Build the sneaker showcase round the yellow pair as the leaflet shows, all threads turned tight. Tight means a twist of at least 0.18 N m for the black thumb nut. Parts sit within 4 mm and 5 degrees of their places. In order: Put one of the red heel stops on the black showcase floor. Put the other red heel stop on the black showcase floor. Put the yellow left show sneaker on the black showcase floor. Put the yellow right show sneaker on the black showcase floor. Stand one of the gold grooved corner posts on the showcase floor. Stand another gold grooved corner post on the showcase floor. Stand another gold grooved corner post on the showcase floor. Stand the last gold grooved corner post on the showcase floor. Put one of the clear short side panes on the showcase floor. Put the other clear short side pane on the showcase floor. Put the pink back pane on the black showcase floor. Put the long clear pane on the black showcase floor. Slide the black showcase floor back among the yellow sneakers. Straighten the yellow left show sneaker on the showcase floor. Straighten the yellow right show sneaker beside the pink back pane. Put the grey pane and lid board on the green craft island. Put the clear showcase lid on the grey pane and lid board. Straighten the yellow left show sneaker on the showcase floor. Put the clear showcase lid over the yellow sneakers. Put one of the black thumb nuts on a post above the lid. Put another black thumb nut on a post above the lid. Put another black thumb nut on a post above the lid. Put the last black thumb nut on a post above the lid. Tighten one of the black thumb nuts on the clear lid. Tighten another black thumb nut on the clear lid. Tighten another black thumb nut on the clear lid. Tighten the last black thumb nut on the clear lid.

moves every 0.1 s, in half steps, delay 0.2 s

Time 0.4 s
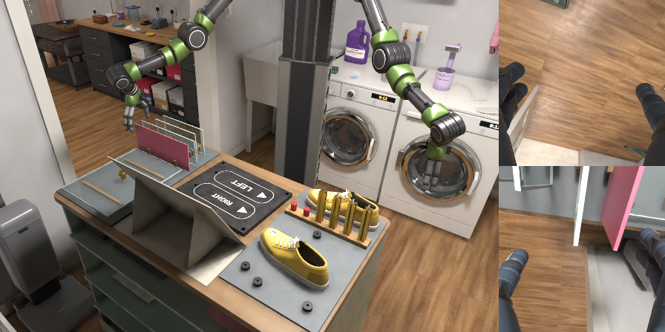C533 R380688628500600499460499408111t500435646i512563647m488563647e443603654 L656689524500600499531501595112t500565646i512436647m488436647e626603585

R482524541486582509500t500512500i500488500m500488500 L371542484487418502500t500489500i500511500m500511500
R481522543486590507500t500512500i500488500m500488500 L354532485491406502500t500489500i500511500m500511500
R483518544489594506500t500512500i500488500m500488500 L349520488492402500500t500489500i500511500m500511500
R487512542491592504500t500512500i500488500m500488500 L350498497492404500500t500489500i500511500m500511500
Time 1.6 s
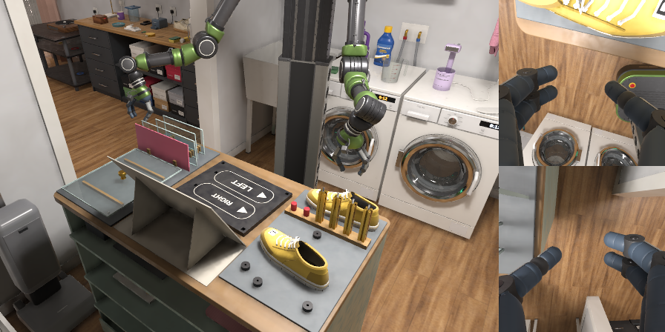C533 R377690648479598497411482541045t500469645i512531646m488531646e453618677 L588681529519598492413520546046t500531645i512468646m488468646e602624610

R629430475489562485500 L376450538495424493500
R646452454493540482500 L396464532497434493500
R652474445497520483500 L424476522499450496500
R653488447499504484500 L455484513498470498500
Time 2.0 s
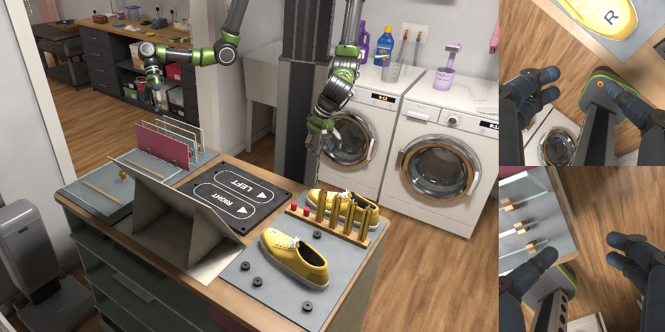C533 R395678647484599498438491578050t500466646i512533646m488533646e474628683 L566670537526597500403526502045t500531645i512470646m488470646e595626617

R653498451501492486500 L478492506
R652504455505484487500 L495496505500494500500
R651510457506478489500 L502498502500498500500
R651516459508474491500
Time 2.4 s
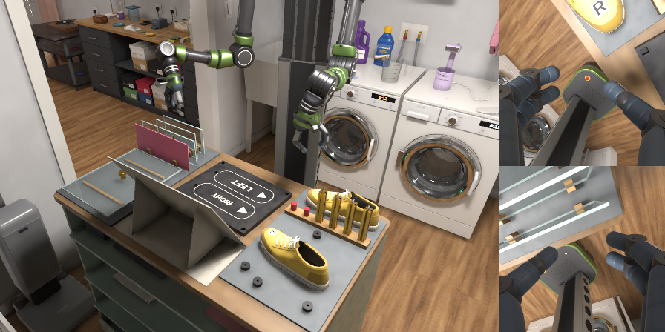C533 R422676638493600498440497580050t500466646i512533646m488533646e492632686 L557668539528596504405528485046t500532645i512469646m488469646e592626618

R650522463509470494500
R651530467511470498500
R650540473510472500500
R649552481510472502500
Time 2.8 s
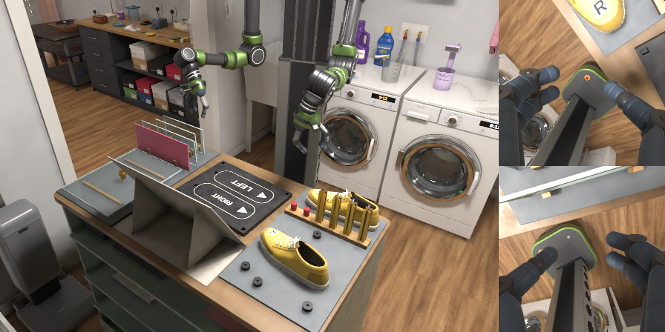C533 R445678631497600503430496571050t500466646i512533646m488533646e505633691 L557668539528596505405528484046t500532645i512469646m488469646e592626618

R645562490509474504500
R640574505505474503500
R629586528500476500500
R618594550495478497500
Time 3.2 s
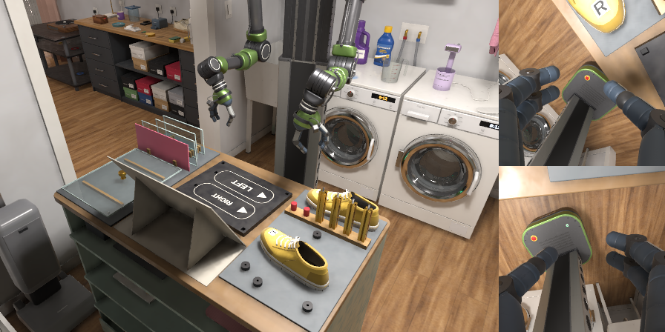C533 R472686627495599509419491558050t500466646i512533646m488533646e511631702 L557668539528596505405528484046t500532645i512469646m488469646e592626618

R602598571491480494500
R589600587489482492500
R577602597489484492500
R568598597491486492500
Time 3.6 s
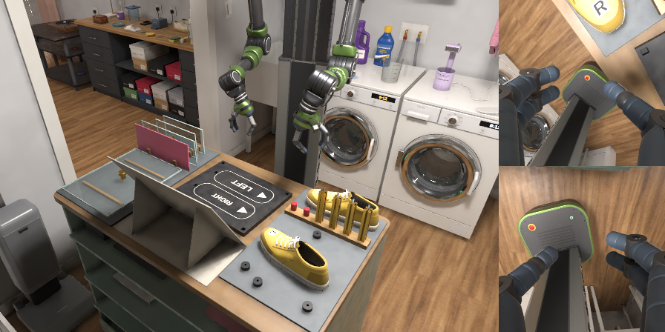C533 R495704635495600507411492545050t500466646i512533646m488533646e513628716 L557668539528596505405528484046t500532645i512469646m488469646e592626618

R560588589493488495500
R546572575495490495500
R532552555496494497500
R520532535
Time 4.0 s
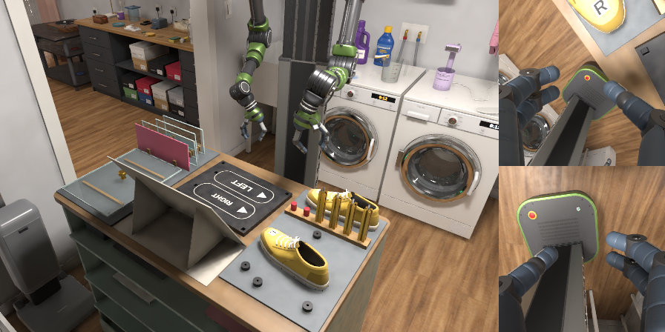C533 R507721651499600502407498537050t500466646i512533646m488533646e515623728 L557668539528596505405528484046t500532645i512469646m488469646e591626618

hold
hold
hold
hold
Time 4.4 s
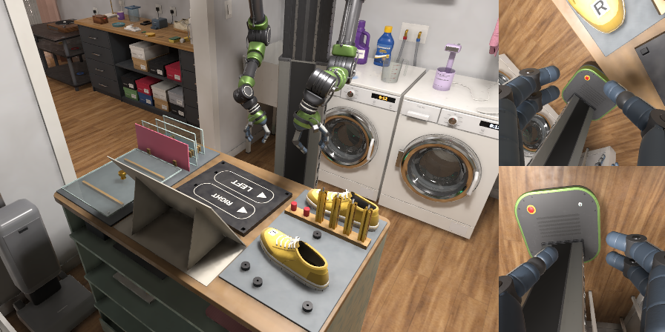C533 R511727657500600500407499536050t500466646i512533646m488533646e514622732 L557668539528596505405528484046t500532645i512469646m488469646e591626618

hold
L501498504
L503498505
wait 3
L500498502
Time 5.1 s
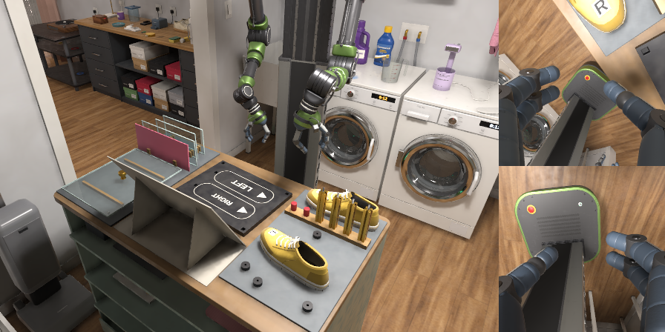C533 R511727657500600500407499536050t500466646i512533646m488533646e514622732 L558668540528596505405528484046t500532645i512469646m488469646e592626618

B505504495
B515512487
B526521477
B535528468
B542533462
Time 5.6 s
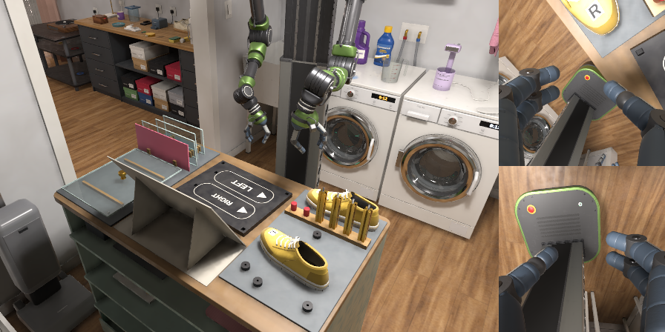C533 R511726655500600500408500538050t500466646i512533646m488533646e516622729 L555667537528596503405528487046t500532645i512469646m488469646e591626614

B547536459
R500500498 B548537458
B545535459
B540531463
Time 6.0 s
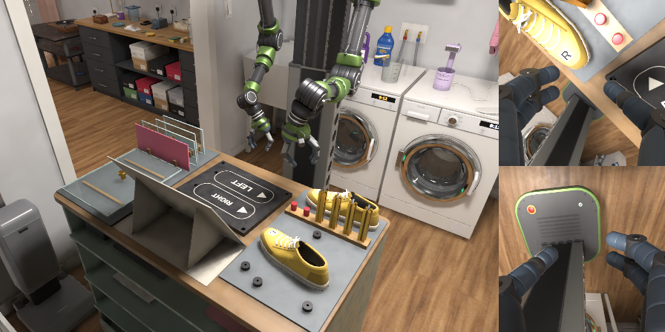C533 R515727636499600500413499549050t500466646i512533646m488533646e526622712 L544668513528596501404528498046t500532645i512469646m488469646e589626590

B532525470
B522518480
B511509490
hold
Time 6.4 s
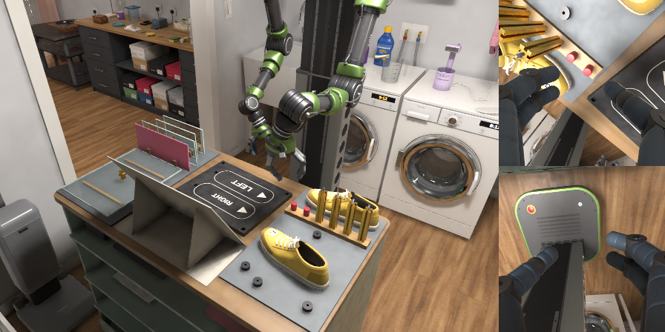C533 R515727622500600501418499557050t500466646i512533646m488533646e536622695 L533668497528596498404528507046t500532645i512469646m488469646e584626566

hold
hold
hold
hold
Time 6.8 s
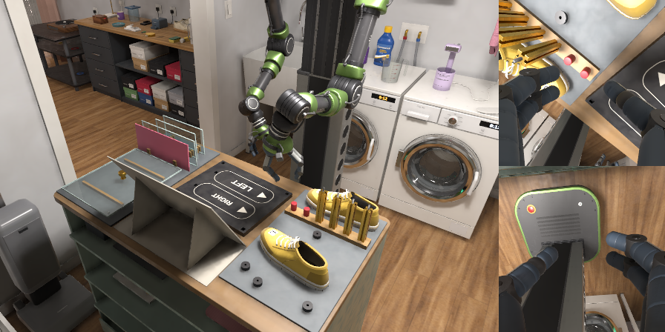C533 R515726621500600500419500558050t500466646i512533646m488533646e537622692 L531667496528596497404528509046t500532645i512469646m488469646e584626562

hold
hold
hold
hold
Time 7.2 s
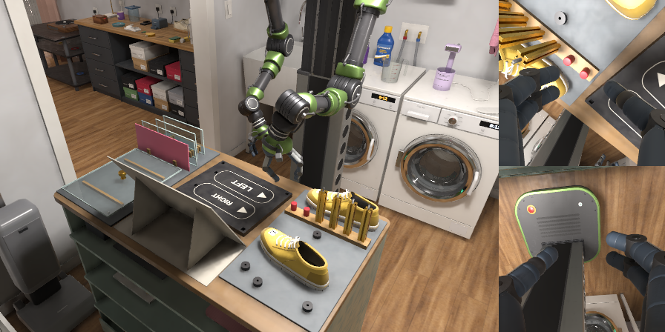C533 R515727620500600501419499558050t500466646i512533646m488533646e537622692 L530668494528596498404528509046t500532645i512469646m488469646e583626562

hold
hold
hold
R500504500 L500504500
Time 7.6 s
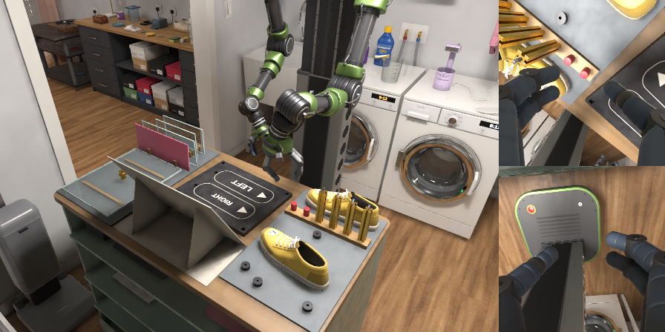C533 R515727620500600500419499558050t500466646i512533646m488533646e537622692 L530667495528596497404528509046t500532645i512469646m488469646e583626562

R502514500e500514500 L502514500e500514500
R502530502e500532500 L502530502e500532500
R502546502e500546500 L504544503e500546500
R502558502e497552495 L502556502e502550500
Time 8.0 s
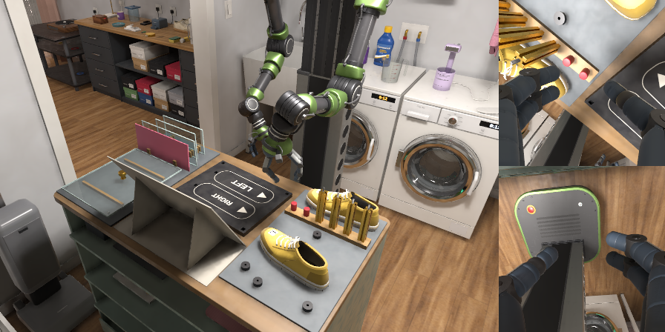C533 R515728620500600501419499558050t500466646i512533646m488533646e537622691 L530669495528596497404528509046t500532645i512469646m488469646e583626562

R500558500e497552495 L502556502e500550500
R500556500e498552498 L500556502e500550500
R500550500e500552500 L500550500e500550500
R502548502e502550502 L502548500e500550500
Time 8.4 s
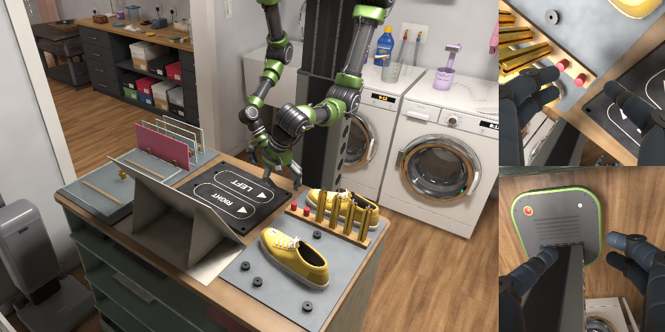C533 R515738620500600501419499558050t500466646i512533646m488533646e536631691 L530679495528596498404528509046t500532645i512469646m488469646e583635562

R502548502e500550500 L502548502e500550500
R502548502e500550500 L502546502e500550500
R502548500e500550500 L502548502e500550500
R502548500e500550500 L502548502e500550500
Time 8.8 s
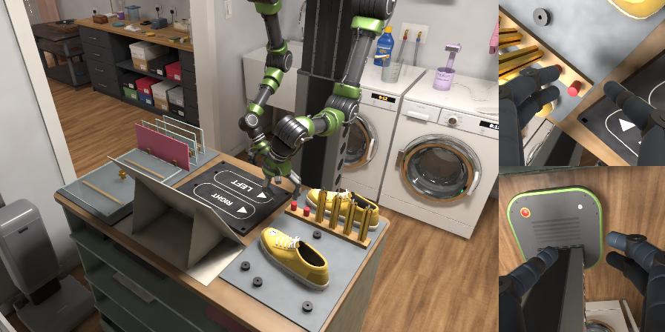C533 R515747620500600501419499558050t500466646i512533646m488533646e536640691 L530688495528596497404528509046t500532645i512469646m488469646e584644562

R502546500e502550502 L502544500e500550500
R500536502e503546505 L502534500e498548498
R500520502e503530505 L500518500e498532498
L500506502
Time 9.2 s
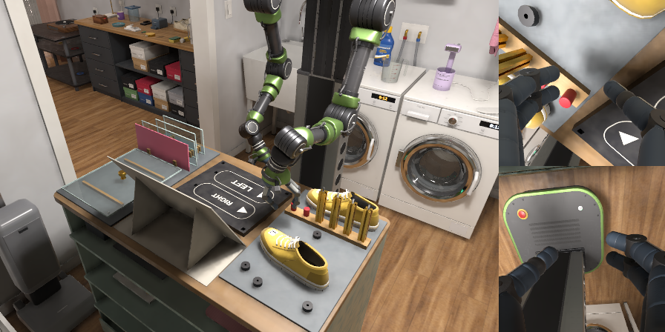C533 R515756620500600500419500558050t500466646i512533646m488533646e536649691 L531697495528596497404528509046t500532645i512469646m488469646e584653562

hold
hold
L502502502
hold
hold
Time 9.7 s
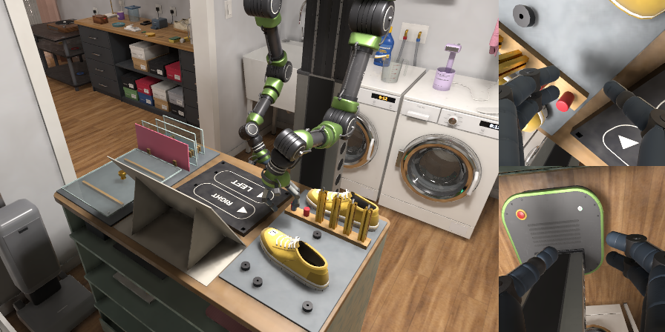C533 R515757620500600500419499558050t500466646i512533646m488533646e537653692 L530698495528596497404528509046t500532645i512469646m488469646e583657562

L506500509499500504500
L515498519500500508500
L527496540501500515500
L539492559502500521500
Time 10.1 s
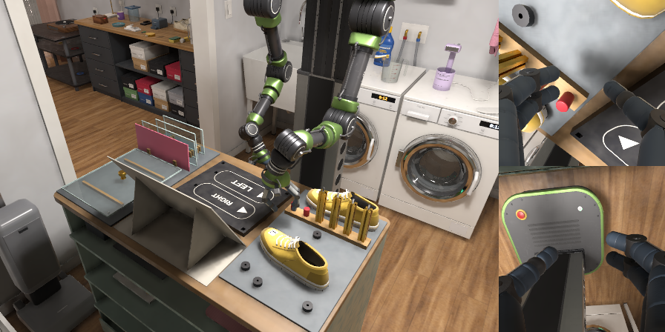C533 R515757620500600501419499558050t500466646i512533646m488533646e537653692 L530699495527596497404528509046t500532645i512469646m488469646e584657562

L546494566503500527500
L547498562502500529500
L533512541502500521500
L515526519
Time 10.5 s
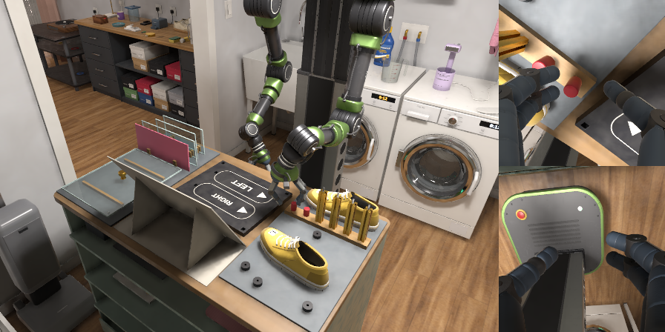C533 R515757620500600500419499558050t500466646i512533646m488533646e537653692 L536698504516599498402516509046t500532645i512469646m488469646e592661572

L501526504
L498518500
L500506500
hold
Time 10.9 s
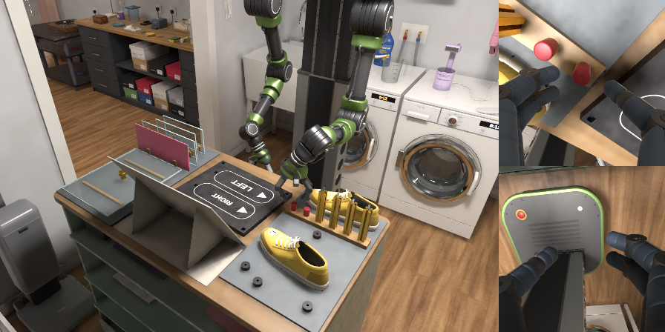C533 R515757620500600500419499558050t500466646i512533646m488533646e537653691 L540701509507600499401507509046t500532645i512469646m488469646e598663579

hold
L502510500t500493500i500506500m500506500
L502522500t500488500i500512500m500512500
L502530500t500488500i500512500m500512500
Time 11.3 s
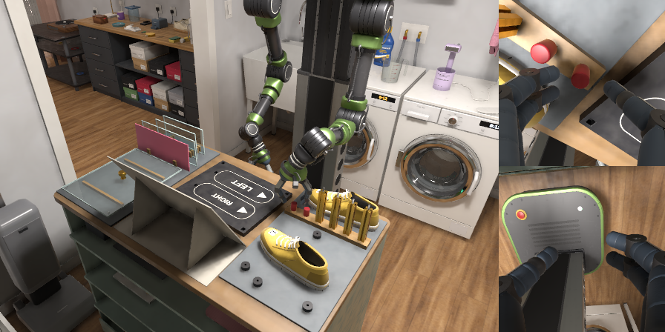C533 R515757620500600500419499558050t500466646i512533646m488533646e537653691 L540702509507600499401507509046t500532645i512469646m488469646e598663579

L502528500t500488500i500512500m500512500
L502518500t500494500i500505500m500505500
Lt500494498i500505499m500505499
Lt500487494i500510496m500510496
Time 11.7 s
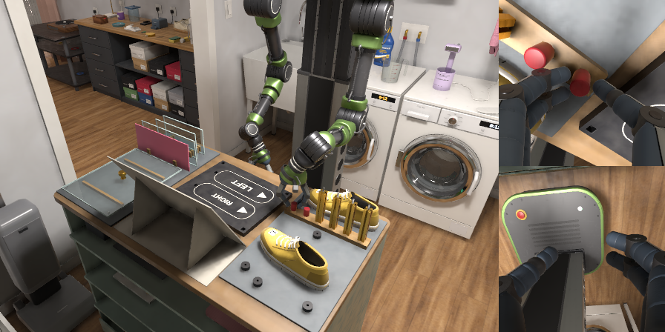C533 R515757620500600500419499558050t500466646i512533646m488533646e537653691 L540706508507600499401507509023t500520645i512480647m488480647e598663580

Lt500481491i500515494m500516494
Li500515494
Li500515494m500515494
hold
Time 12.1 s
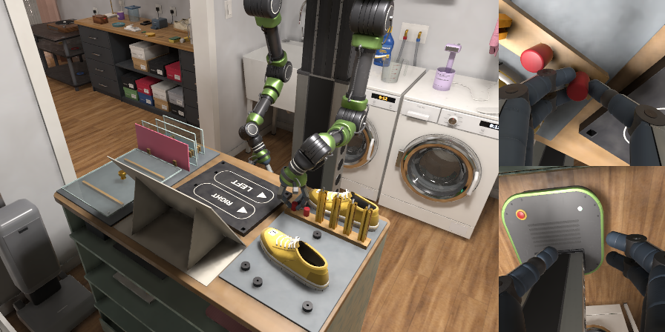C533 R515757620500600500419499558050t500466646i512533646m488533646e537653691 L540708508507600499401507509011t500513644i512485646m488485646e598663580

L500496502
L502484500
L502470500
L491460504500502500500
L471456515
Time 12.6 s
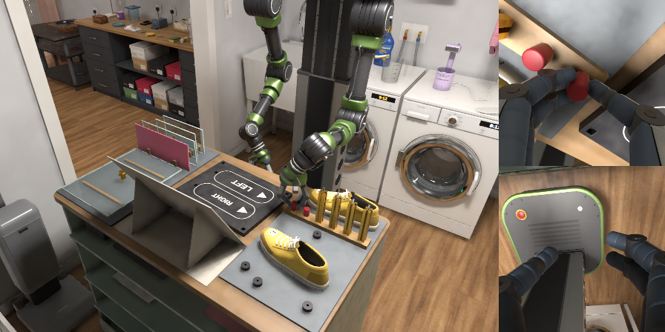C533 R515757620500600500419499558050t500466646i512533646m488533646e537653691 L540706508507600499401507509011t500513644i512486646m488486646e598663580

L437466528
L406482542500502498500
L382492552
L370494558
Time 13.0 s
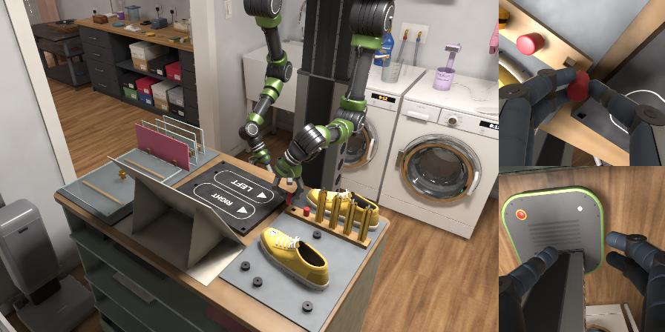C533 R515757620500600501419499558050t500466646i512533646m488533646e537653691 L535700510507600499401507510011t500513644i512486646m488486646e597662578

L366494559500502500500
L365494561500504500500
R502500500 L365496561
L365494561500504500500
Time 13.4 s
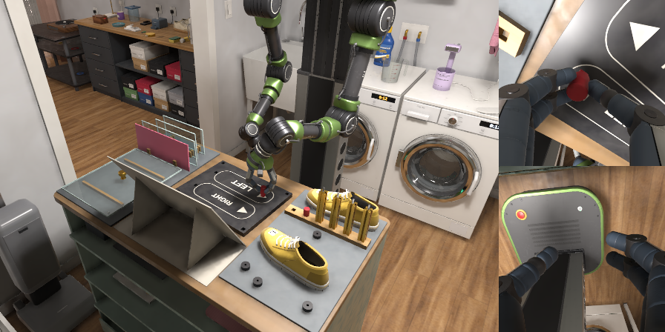C533 R515757620500600501419499558050t500466646i512533646m488533646e537653691 L510699521509600499401509512010t500513644i512486646m488486646e588661575

L365496561
L364494560
L365496561500502502500
L365496561500504502500
